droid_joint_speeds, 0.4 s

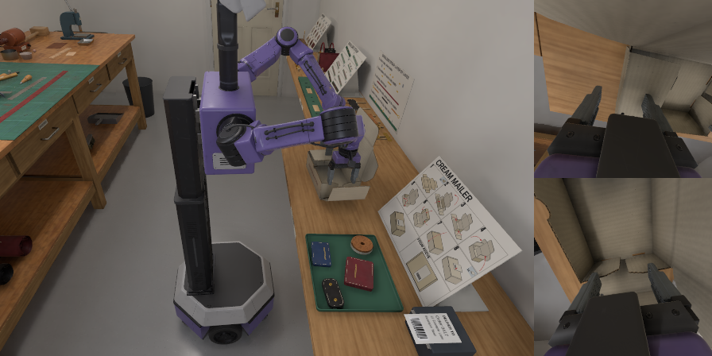R joints 117 23 50 102 -50 -70 -8, 476 -85 92, 1 0 -100, 100 3 1, 85. L joints 126 27 40 108 -46 -64 76, 471 142 101, 1 0 -100, 3 -100 0, 74. Torso joints 738. Base. Camera 44 -1055 841, 11 79 -60, 99 -11 5

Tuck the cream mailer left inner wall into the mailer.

[0.00, 0.00, 0.00, 0.00, 0.00, 0.00, 0.00, 0.09, 0.05, -0.27, -0.25, 0.26, -1.10, 0.68, 0.74, 0.30, 0.001, 0.000, 0.000, 0.000]
